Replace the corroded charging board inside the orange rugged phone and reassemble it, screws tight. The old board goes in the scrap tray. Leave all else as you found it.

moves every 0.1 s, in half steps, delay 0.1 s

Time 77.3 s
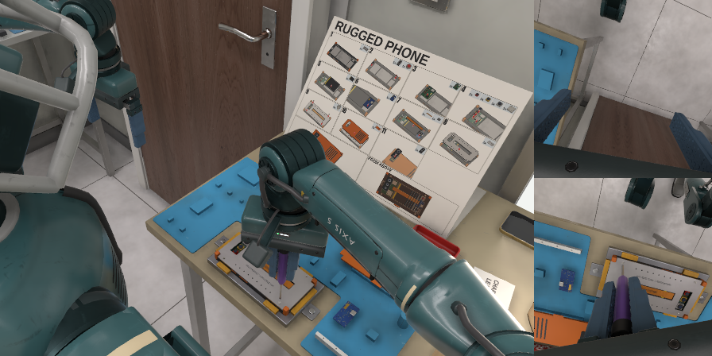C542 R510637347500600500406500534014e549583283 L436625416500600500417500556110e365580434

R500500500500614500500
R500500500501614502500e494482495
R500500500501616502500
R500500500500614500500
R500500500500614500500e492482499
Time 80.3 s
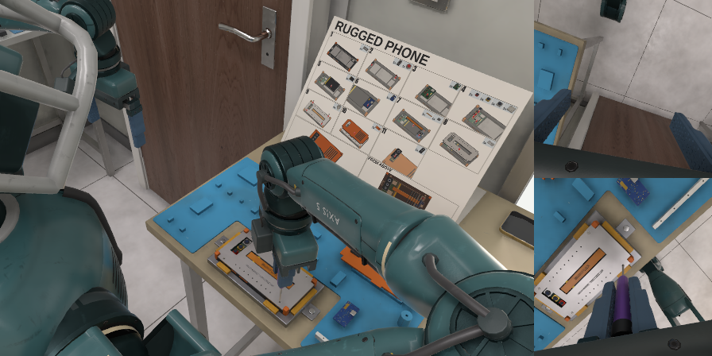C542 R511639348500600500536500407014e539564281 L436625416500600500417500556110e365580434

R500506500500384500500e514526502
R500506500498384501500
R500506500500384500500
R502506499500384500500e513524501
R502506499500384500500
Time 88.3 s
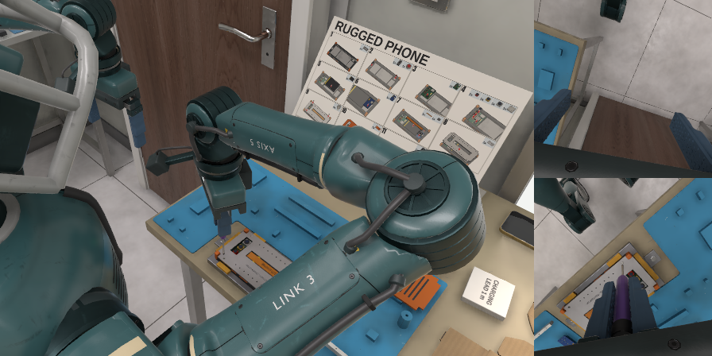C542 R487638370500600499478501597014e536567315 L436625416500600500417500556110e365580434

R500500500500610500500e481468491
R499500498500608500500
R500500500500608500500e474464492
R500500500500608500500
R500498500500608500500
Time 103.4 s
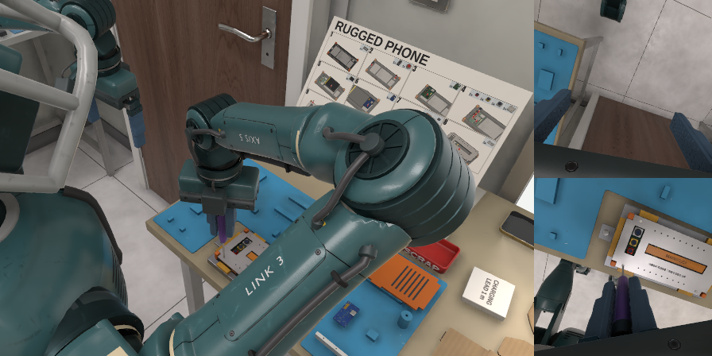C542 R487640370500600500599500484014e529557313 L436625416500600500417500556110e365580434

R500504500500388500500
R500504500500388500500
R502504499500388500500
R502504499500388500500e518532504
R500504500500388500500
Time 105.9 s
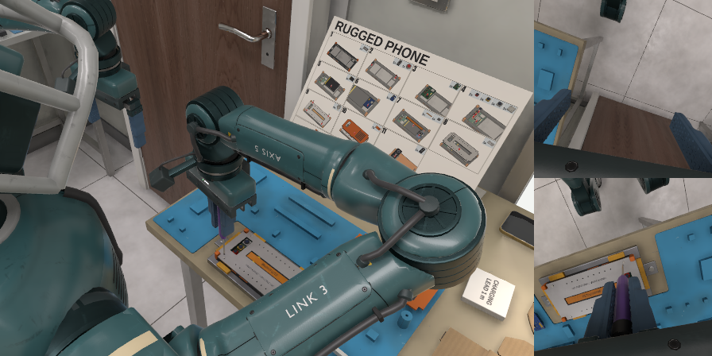C542 R487637369500600500443500582014e539574316 L436625416500600500417500556110e365580434

R500500500501614502500
R500500500500614500500e482466493
R500500500500614500500
R498498501500612500500
R500500500500614500500e478466494
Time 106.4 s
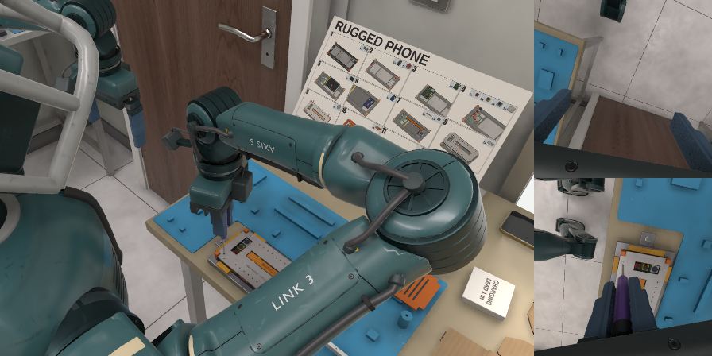C542 R487637369500600500533500594014e535566314 L436625416500600500417500556110e365580434

R500500500500616500500
R500500500500614500500
R500500500500614500500e469462495
R500500500500614500500
R500498500500616500500
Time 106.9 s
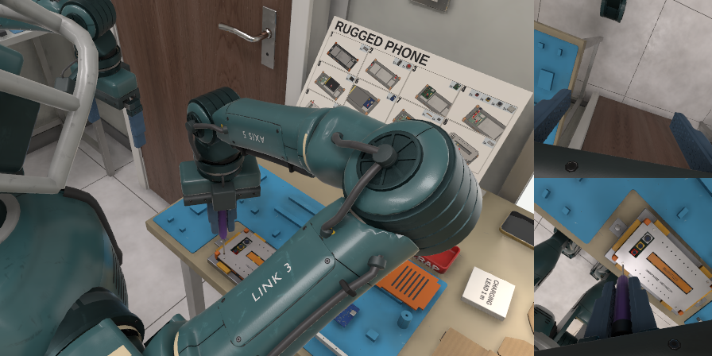C542 R487638369499600500598501520014e529557312 L436625416500600500417500556110e365580434

R500500500500612500500
R500500500500614500500e453460497
R500502500499614498500
R500502500499606498500
R500500500500568500500
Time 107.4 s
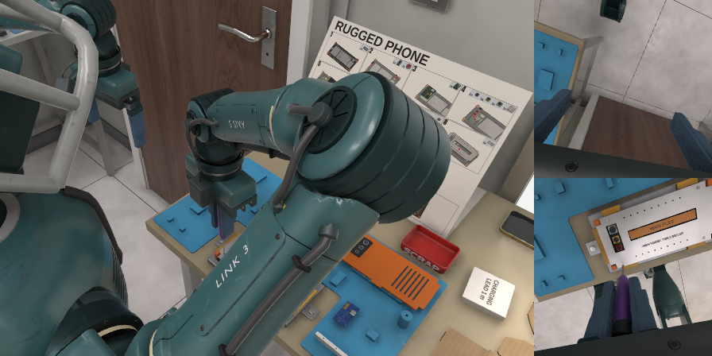C542 R487638369499600500566500425014e518547311 L436625416500600500417500556110e365580434

R500500500500524500500
R500500500500504500500
hold
R500500500500502500500
R499506498500512500500
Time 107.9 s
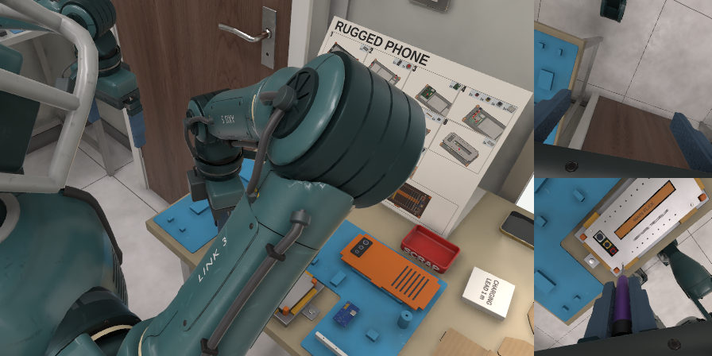C542 R487638369500600499531499405014e514544311 L436625416500600500417500556110e365580434

R499512498500522500500
R500512500500516500500
R500510500500500500500
R500506500500456500500
R500506500500414500500
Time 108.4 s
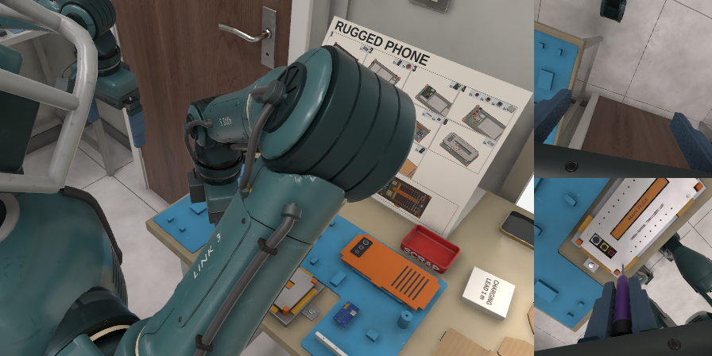C542 R487640369500600499521499402014e513544312 L436625416500600500417500556110e365580434

R500506500500392503500
R502506499500388503500
R500506500500386500500e541538505
R499506498500386500500
R500506500500386500500
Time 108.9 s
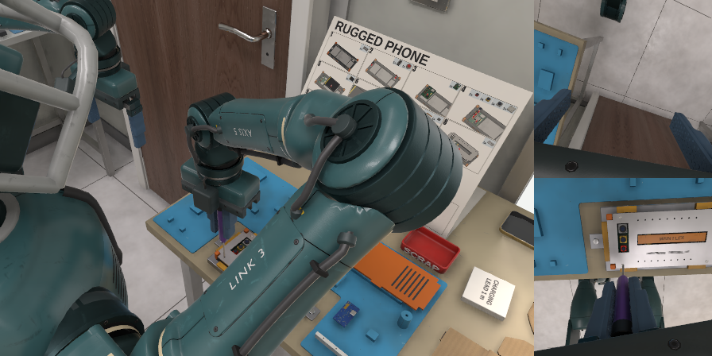C542 R487640369500600500589500455014e524552313 L436625416500600500417500556110e365580434

R502506499498388501500e534538505
R502506499498388501500
R502506499498388501500
R502506499498388501500e525536507
R502506499498388501500
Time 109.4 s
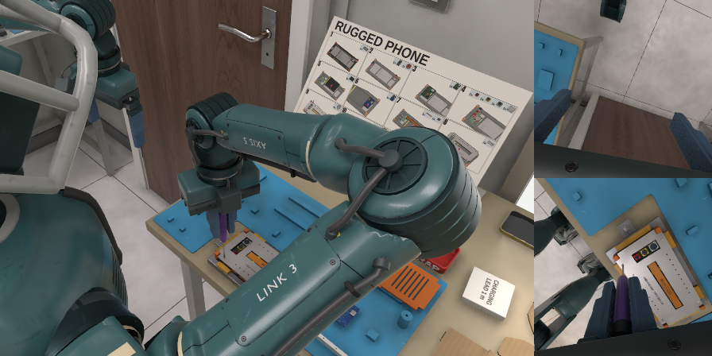C542 R487640369500600500590500544014e532562314 L436625416500600500417500556110e365580434

R500506500500386500500
R499506498500386500500e519532506
R500506500500388500500
R502506499498388501500
R502506499498388501500e515532507
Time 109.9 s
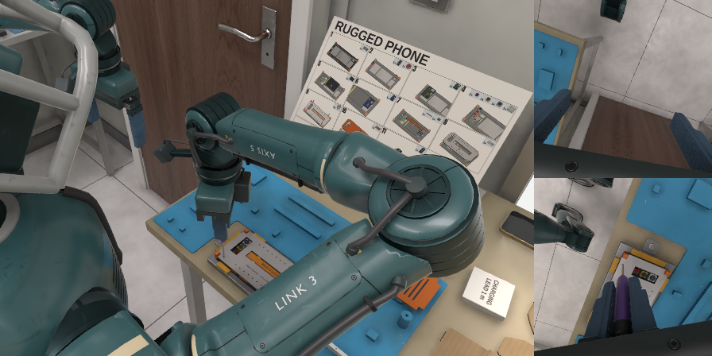C542 R487640369500600500501500600014e537570315 L436625416500600500417500556110e365580434

R502506499500388500500
R502506499499388498500
R502506499499386498500e509530509
R502506499500388500500
R502506499500390500500e506526505
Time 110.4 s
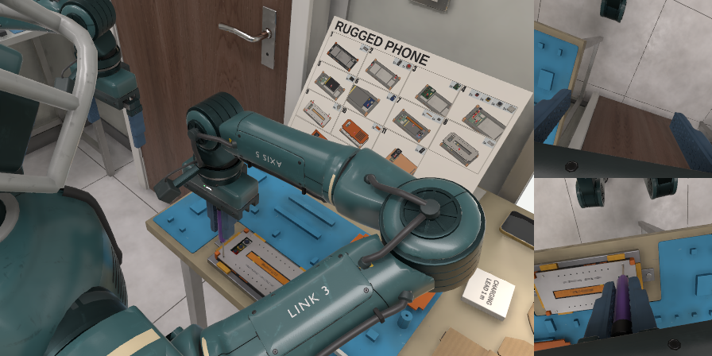C542 R487640370500600500416500554014e540577317 L436625416500600500417500556110e365580434

R502506499499388498500
R500504500499396498500
R502494499499448498500
R502484499500508500500
R500484500500562500500e494472492
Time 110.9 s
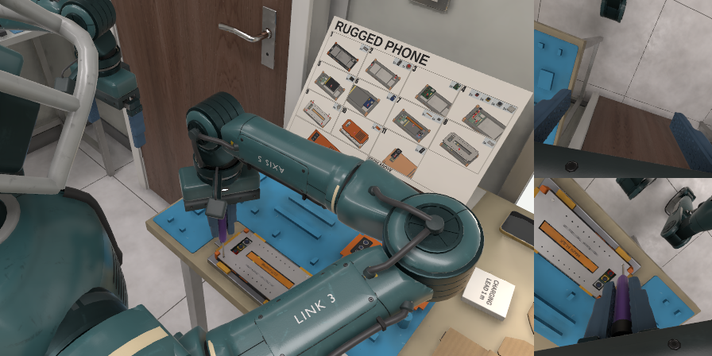C542 R487639369500600500403500474014e542583318 L436625416500600500417500556110e365580434

R500494500500596500500e491466491
R500500500500610500500
R500500500500612500500
R500500500501614502500e490474493
R500498500501614502500
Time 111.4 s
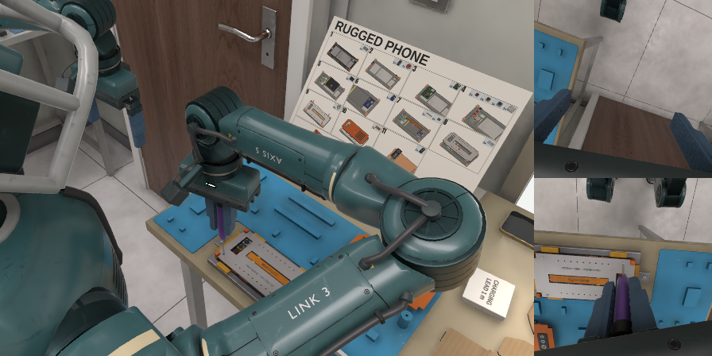C542 R487637369500600500415500552014e540576316 L436625416500600500417500556110e365580434

R500500500500614500500e487468492
R500500500500612500500
R500500500500614500500
R500500500500614500500e482468493
R500500500500614500500
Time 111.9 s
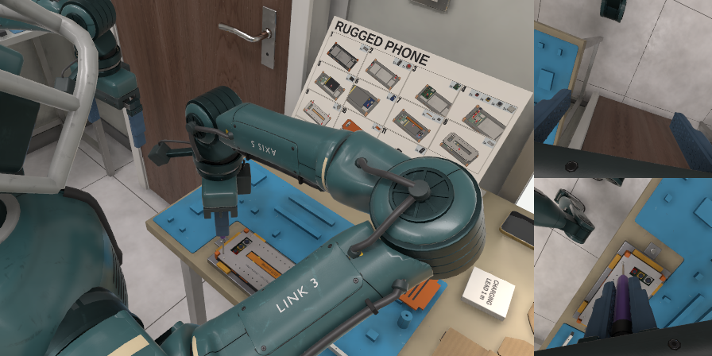C542 R487637369500600500492500600014e536568315 L436625416500600500417500556110e365580434

R500498500500614500500e479464491
R500500500500614500500
R500500500500614500500
R500500500500614500500e472462493
R500500500500616500500
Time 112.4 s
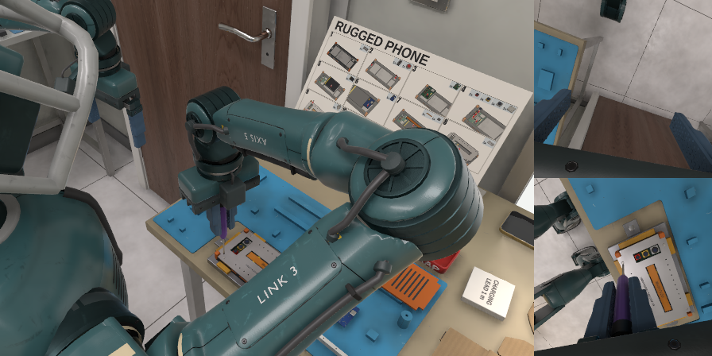C542 R487637369500600499587501549014e531560313 L436625416500600500417500556110e365580434

R499500498502614499500
R500500500502614499500e462460493
R500500500500614500500
R500500500500614500500
R500502500500614500500e450464497
